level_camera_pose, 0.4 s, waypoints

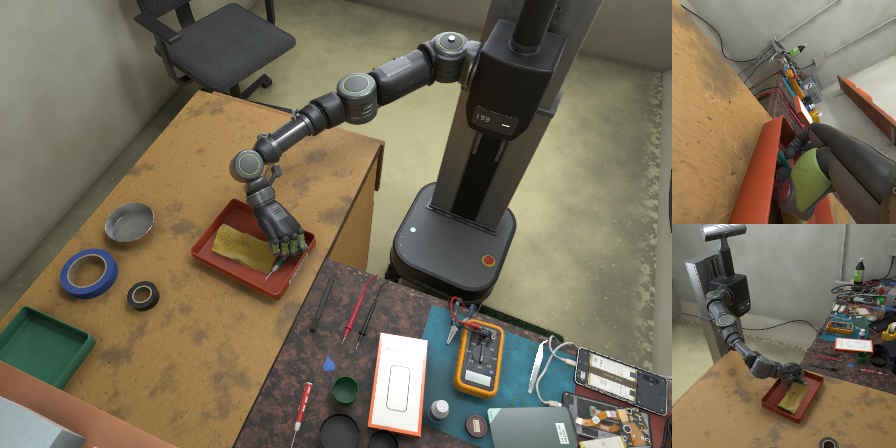R -110 916 538, -5 93 -37, 76 -21 -62, 8, tips 19 34 97, 21 67 98, 7 49 70, -12 47 64, -26 44 58. Camera 924, 0 83 56, 100 0 0
R472729385495593463576479438008t500500500i500500500m500500500r500500500l500500500

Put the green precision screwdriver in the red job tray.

R472729385495593463576479438009i500501500
